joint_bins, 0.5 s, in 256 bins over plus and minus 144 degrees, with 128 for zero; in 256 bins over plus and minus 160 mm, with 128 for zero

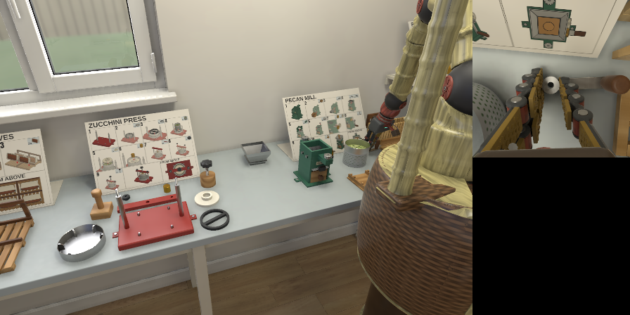R joints 26 37 50 68 51 15 -88, 640 -235 28, 32 7 -94, 22 -98 0, 20. Torso joints 417. Base. Camera -458 631 690, 86 -18 -48, -22 -98 -4

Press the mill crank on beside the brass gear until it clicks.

131 122 127 133 127 135 129 23 128 128 128 128
